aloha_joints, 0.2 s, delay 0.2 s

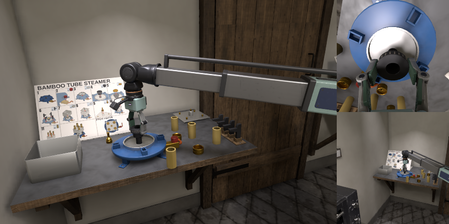R joints 35 97 219 204 0 -97 -65, 767 -505 104, 0 0 -100, 50 -86 0, 57. Torso joints 537. Base. Camera 891 293 430, -29 -90 -31, -95 32 -5
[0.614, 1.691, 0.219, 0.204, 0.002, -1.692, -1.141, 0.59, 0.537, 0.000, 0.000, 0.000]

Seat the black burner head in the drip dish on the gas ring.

[0.615, 1.668, 0.218, 0.202, 0.002, -1.669, -1.141, 0.49, 0.537, 0.000, 0.000, 0.000]
